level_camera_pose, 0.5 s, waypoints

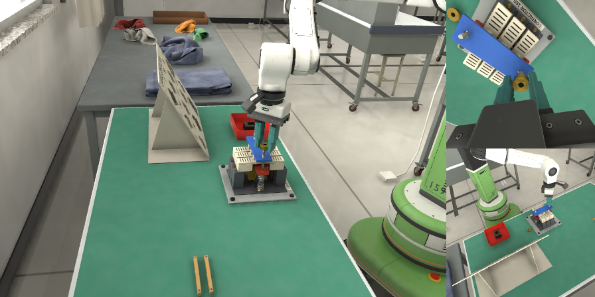R 130 480 884, 0 100 0, 86 0 -52, 26. Base. Camera 639, 2 49 87, 100 -4 0
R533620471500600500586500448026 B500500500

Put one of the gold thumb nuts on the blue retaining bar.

R533623471500600500586500448000
